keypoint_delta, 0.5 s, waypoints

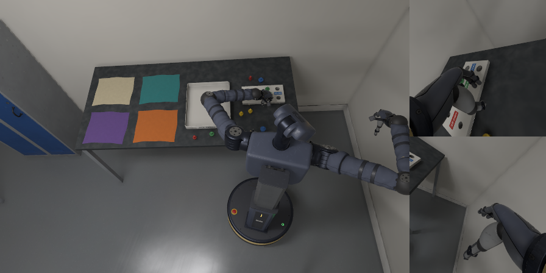R 798 1399 757, 0 100 0, 27 0 96, 96, tips 15 -12 123, 21 106 124, 4 106 125, -13 107 122, -28 104 102. L 270 1649 1098, 2 100 1, -76 2 -65, 41, tips 15 -19 124, 24 -75 125, 6 -74 125, -10 -40 66, -21 -39 59. Base. Camera 1734, -8 88 46, 100 9 0

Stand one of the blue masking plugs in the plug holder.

R500500500 L472511341487499503505501492t500500500i500501500m500500500r500500499l501500500 B500500500
